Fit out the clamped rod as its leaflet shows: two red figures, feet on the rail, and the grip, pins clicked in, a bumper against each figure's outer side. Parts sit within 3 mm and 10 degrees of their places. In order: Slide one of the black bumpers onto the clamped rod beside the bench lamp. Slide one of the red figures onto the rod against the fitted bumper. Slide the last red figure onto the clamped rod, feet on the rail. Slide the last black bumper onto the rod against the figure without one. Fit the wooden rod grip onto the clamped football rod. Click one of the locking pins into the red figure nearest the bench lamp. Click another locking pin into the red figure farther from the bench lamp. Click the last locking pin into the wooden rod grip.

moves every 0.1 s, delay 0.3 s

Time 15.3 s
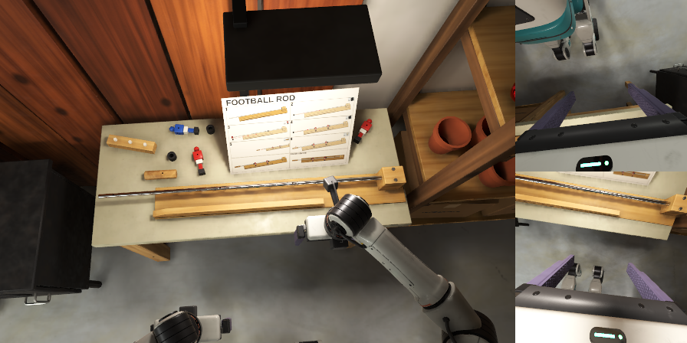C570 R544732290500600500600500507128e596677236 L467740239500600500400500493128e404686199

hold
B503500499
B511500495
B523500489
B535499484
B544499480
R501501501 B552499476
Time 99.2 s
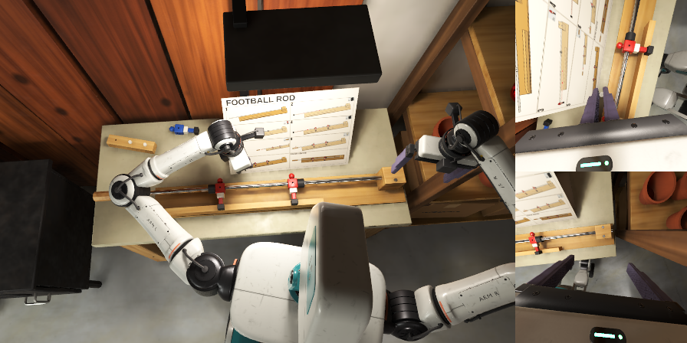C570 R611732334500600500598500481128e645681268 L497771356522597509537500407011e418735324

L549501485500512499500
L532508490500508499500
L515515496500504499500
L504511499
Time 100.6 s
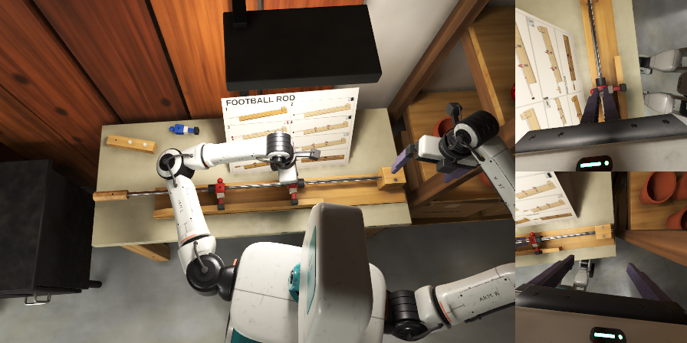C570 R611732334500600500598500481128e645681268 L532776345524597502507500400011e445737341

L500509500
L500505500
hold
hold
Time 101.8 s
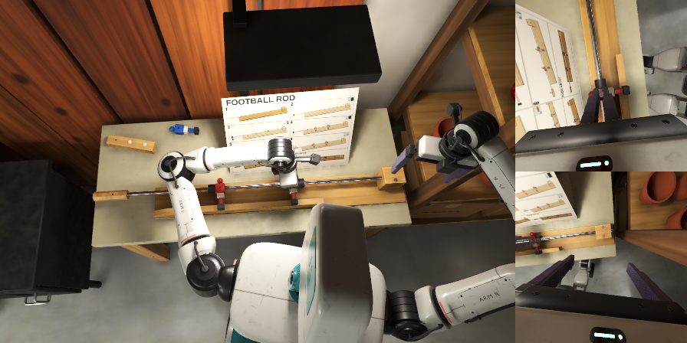C570 R611732333500600500598500481128e645681268 L533783345524597502507500400011e445741340

hold
hold
L499503500
L499500500500500501500
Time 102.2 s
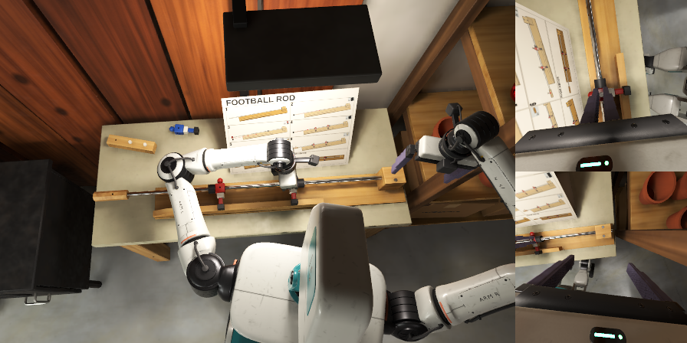C570 R611732333500600500598500481128e645681268 L533785345525597502507500400011e444742340

L499499500
L499499500500500501500
hold
hold
L499499500500500501523
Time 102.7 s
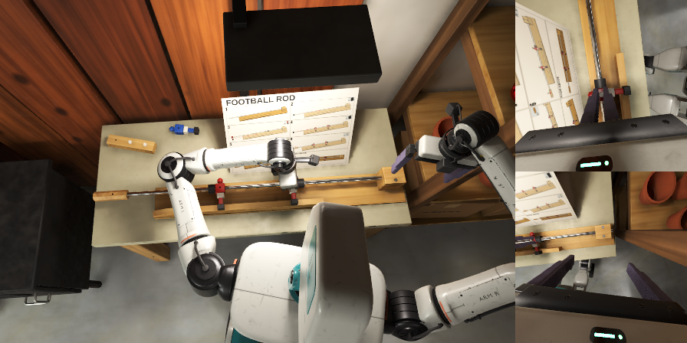C570 R611732334500600500598500481128e645681268 L533785345524597502507500400011e444742340

hold
hold
hold
L500499500
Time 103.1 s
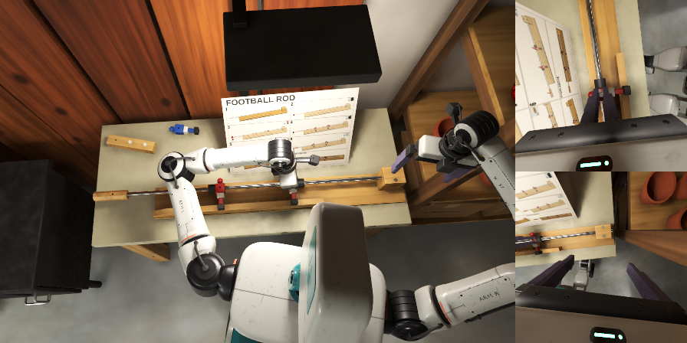C570 R611732334500600500598500481128e645681268 L532785345524597502507500400011e445742340

hold
hold
hold
L494487501
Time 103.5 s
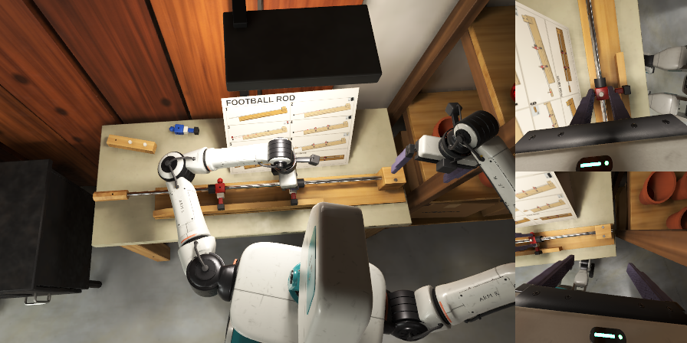C570 R611732334500600500598500481128e645681268 L532784345523597502507500400034e445741340

L484477503500498500500
L466483506499495501500
L449495509499493503500
L440501511499492503500
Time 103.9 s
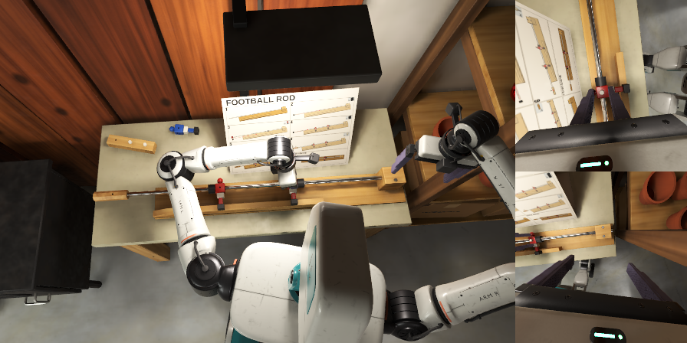C570 R611732334500600500598500481128e645681268 L530781346523597502508500400034e444740340

L439503511499492503500
L439503511499492503500
L440504510499492503500
L440503511500492504500
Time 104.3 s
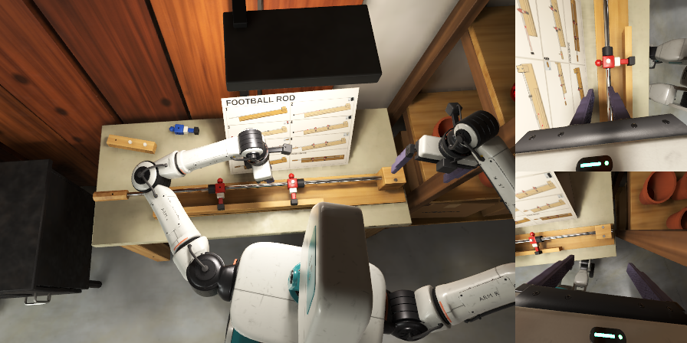C570 R611732334500600500598500481128e645681268 L508778350520598503518500402034e429738332

L439503512499492504500
L440502514499492503500
L440503515499492503500
L441502516499491504500
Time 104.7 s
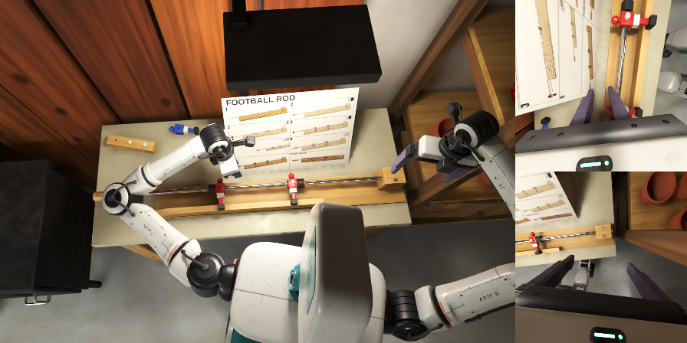C570 R611732334500600500598500481128e645681268 L481780355515599505530500405034e411737317

L441502517499491504500
L441501519499492503500
L442501520499492503500
L442501521499492503500
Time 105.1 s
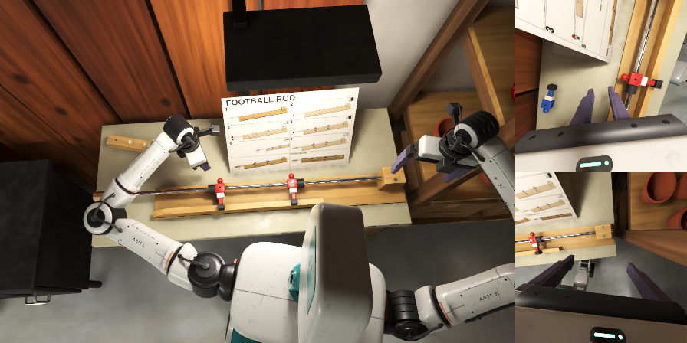C570 R611732334500600500598500481128e645681268 L455781362511599504542499409034e402734304

L443500522499492504500
L443500522499492504500
L444500522499492503500e506498513
L443500523499491503500e509497518
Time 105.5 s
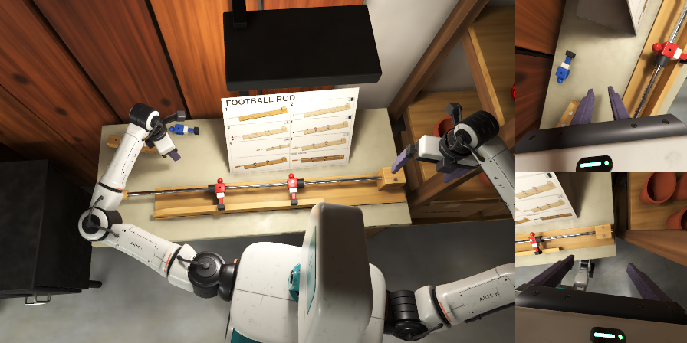C570 R611732334500600500598500481128e645681268 L429781370507600503553499415034e400733300

L444501523499492504500e512496524
L449504522499493503500e517498527
L457508519500494503500
L473515512500496503500
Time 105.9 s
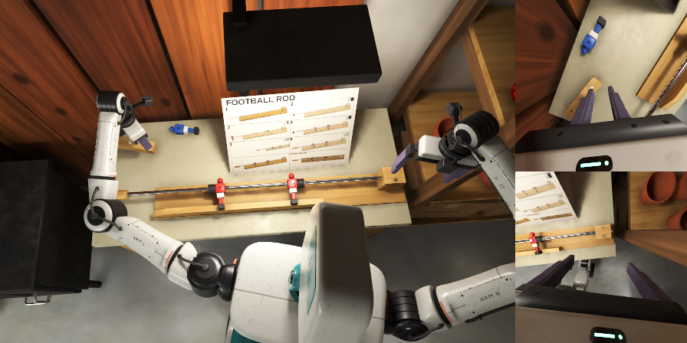C570 R611732334500600500598500481128e645681268 L404781380504600501563498423034e403733305

L488517506
L497511504
L500504502
hold
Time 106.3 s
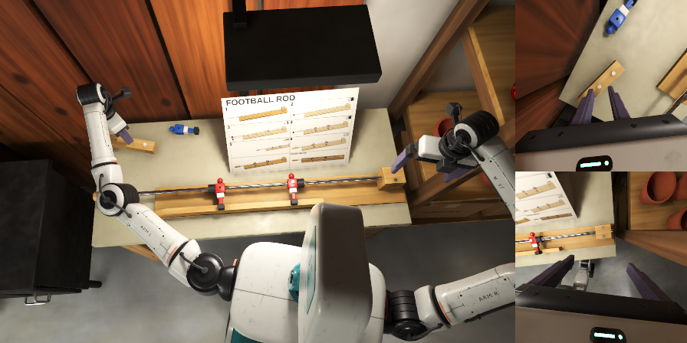C570 R611732334500600500598500481128e645681268 L388786386502600499569498428034e410732316

hold
L500511501500499501500
L500521500
L500521500500499500500
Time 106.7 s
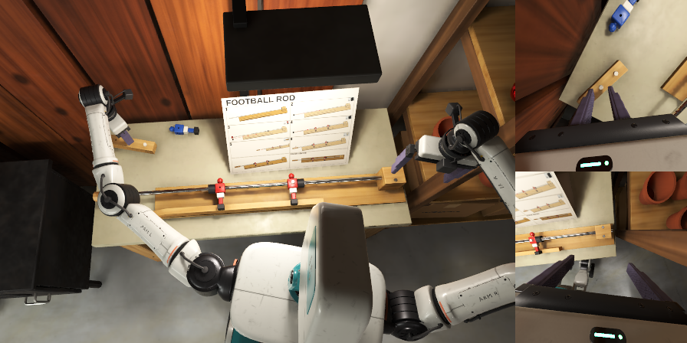C570 R611732334500600500598500481128e645681268 L388788386501600500569500428034e410733316

L500515500
L500508501
L500502500
hold
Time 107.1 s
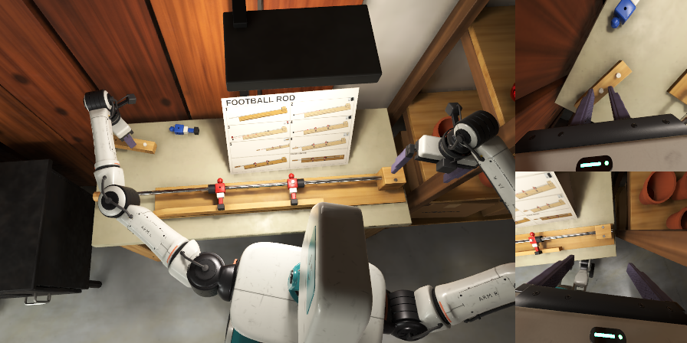C570 R611732334500600500598500481128e645681268 L388795386500600500570500429034e410736315

hold
L500500500500500500466
hold
hold
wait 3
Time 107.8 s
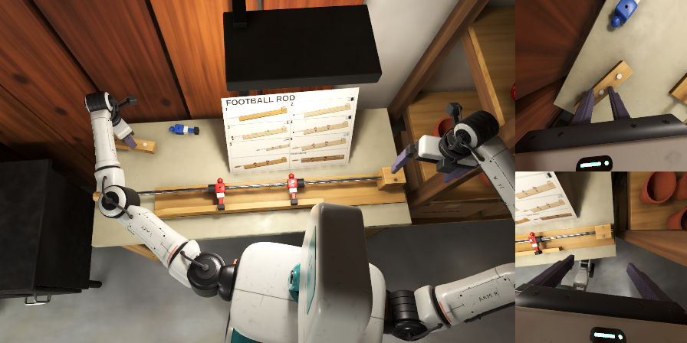C570 R611732334500600500598500481128e645681268 L388796386500600500570500429034e410736315

L500499500
L500492500
L500485500
L500481500
L500479501
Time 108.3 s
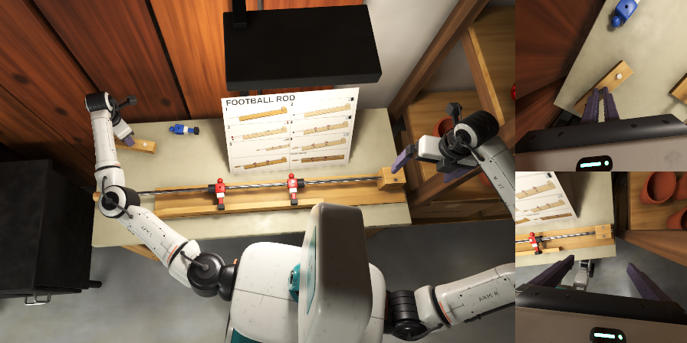C570 R611732334500600500598500481128e645681268 L388796386500600500570500429011e410736315

L500480500
L500484500
L500491500
hold
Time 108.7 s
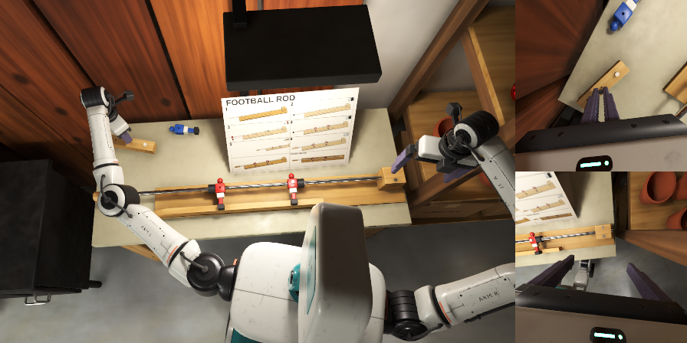C570 R611732334500600500598500481128e645681268 L388788386500600500570500429011e410734316

L500500500
hold
L501498500
L505487498500501500500
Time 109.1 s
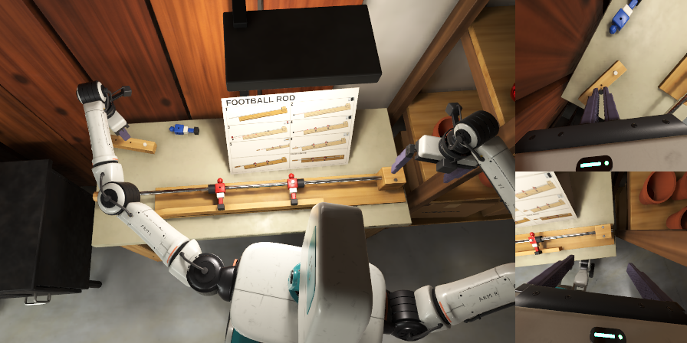C570 R611732334500600500598500481128e645681268 L388784386500600500570500429011e411732316

L511477494500503500500
L525479486500506500500
L538488479500509500500
L546495474499511499500
L551496472499512498500
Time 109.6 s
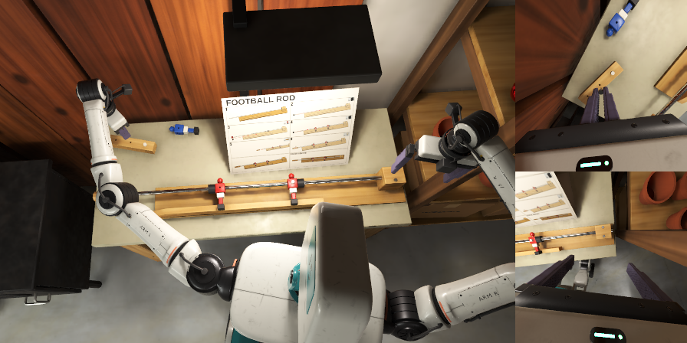C570 R611732334500600500598500481128e645681268 L390779385500600500569500427011e410731315

L552497471499513499500
L553497470499513499500
L553496471499513498500
L553496471498513498500
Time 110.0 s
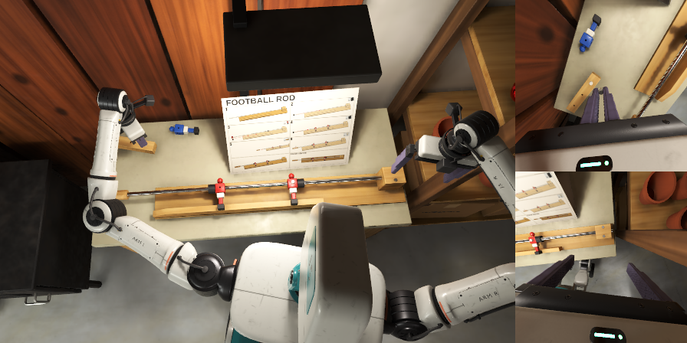C570 R611732334500600500598500481128e645681268 L409775375499600501556502417011e402732304

L553497471498513499500
L554497471499513499500
L554496471499513499500e504498511
L553496471499513499500
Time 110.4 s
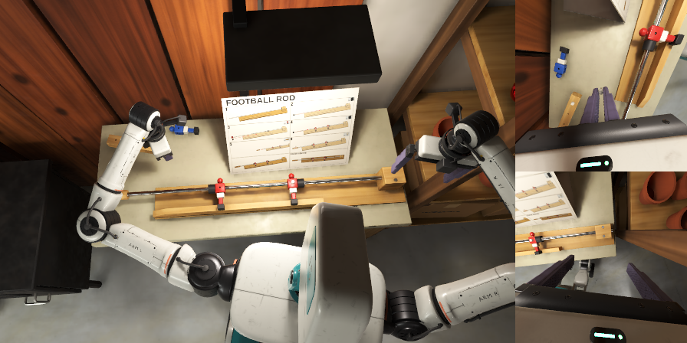C570 R611732334500600500598500481128e645681268 L432773362499600501539501408011e400732299

L551497473499512499500
L549499474499512499500
L536506481499509499500
L520514490499505499500
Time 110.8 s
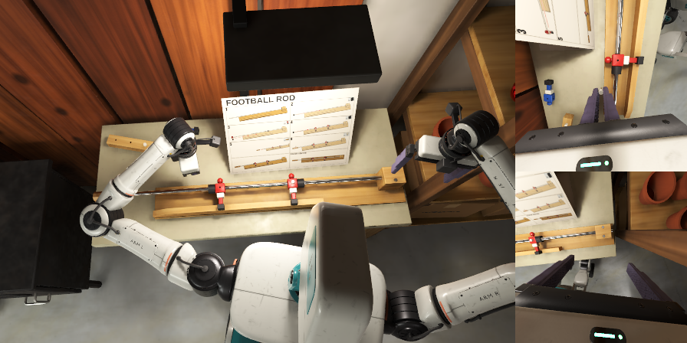C570 R611732334500600500598500481128e645681268 L455771349499600501520501402011e402731304

L508513496
hold
hold
L500505501500500499500
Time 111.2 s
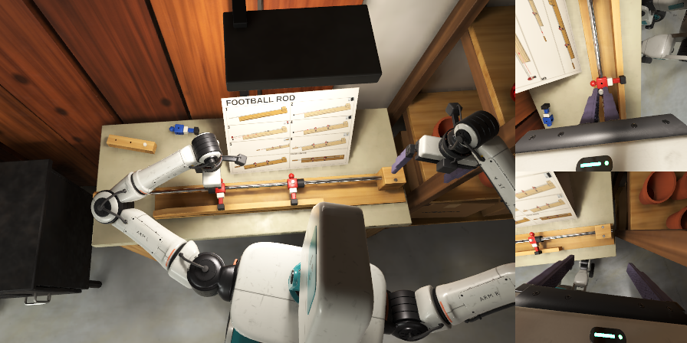C570 R611732334500600500598500481128e645681268 L470774341499600500507500400011e407733311

L500510501
L500511501
L501509500
L501509500
